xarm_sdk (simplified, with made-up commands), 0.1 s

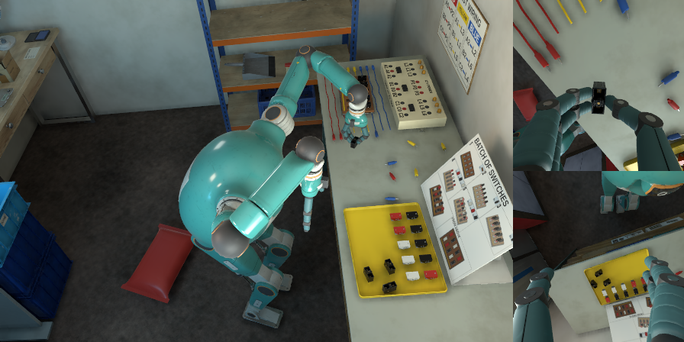R 320 -190 1153, 0 0 -100, 0 100 0, 126, tips 0 -75 146, 12 74 147, -12 74 147. L 369 358 908, 0 0 -100, 95 -30 0, 16, tips 0 17 145, 12 -16 147, -12 -16 146. Base. Camera 513 -949 2188, -28 61 -74, 95 30 -12
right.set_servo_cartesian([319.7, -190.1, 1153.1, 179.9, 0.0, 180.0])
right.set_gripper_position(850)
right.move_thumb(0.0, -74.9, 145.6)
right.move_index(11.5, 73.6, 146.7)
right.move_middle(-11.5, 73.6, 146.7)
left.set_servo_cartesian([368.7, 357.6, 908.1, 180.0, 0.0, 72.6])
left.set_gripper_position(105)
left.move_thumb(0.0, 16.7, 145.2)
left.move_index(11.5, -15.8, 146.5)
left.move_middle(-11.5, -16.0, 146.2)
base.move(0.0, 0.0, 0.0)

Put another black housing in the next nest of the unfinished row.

right.set_servo_cartesian([319.5, -190.1, 1153.2, 180.0, 0.0, 180.0])
left.set_servo_cartesian([363.1, 384.9, 908.1, 180.0, 0.0, 80.1])
left.set_gripper_position(5)
left.move_thumb(0.0, 12.2, 143.5)
left.move_index(11.5, -11.8, 145.5)
left.move_middle(-11.5, -12.0, 145.1)
